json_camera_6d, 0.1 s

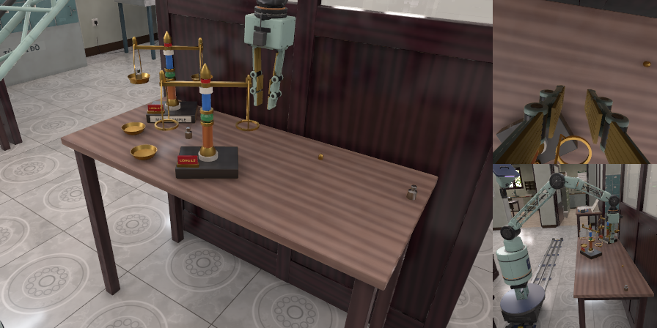R 57 -199 1189, -4 87 50, 83 30 -46, 35. Base. Camera 1365, 2 -86 -50
{"arm": {"position": [0.057, -0.199, 1.189], "rotation": [0.553, -0.396, 0.733, 0.832, 0.303, -0.464], "gripper": 0.035}, "base": [0.000, 0.000, 0.000]}

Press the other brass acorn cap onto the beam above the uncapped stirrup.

{"arm": {"position": [0.106, -0.168, 1.198], "rotation": [0.555, -0.410, 0.724, 0.832, 0.295, -0.470], "gripper": 0.035}, "base": [0.000, 0.000, 0.000]}
